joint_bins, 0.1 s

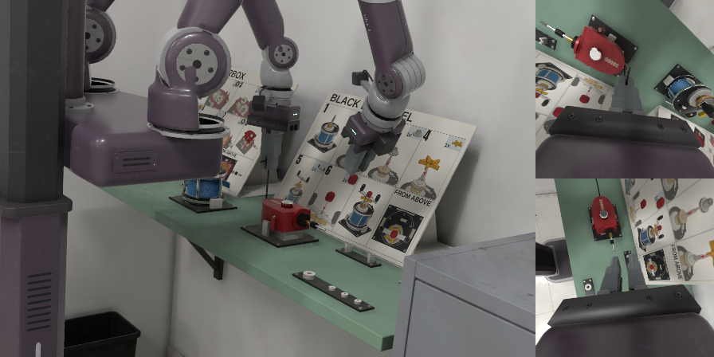R joints 26 21 26 111 59 45 12, 406 -210 191, 21 57 -79, 97 -6 22, 16. L joints -26 22 33 96 0 29 47, 392 27 138, -1 0 -100, -36 93 0, 2. Torso joints 710. Base. Camera -615 -1272 511, 59 77 -24, 80 -59 8

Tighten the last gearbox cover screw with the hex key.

128 128 128 128 128 128 128 44 128 128 128 128 127 128 87 0 128 128 128 128
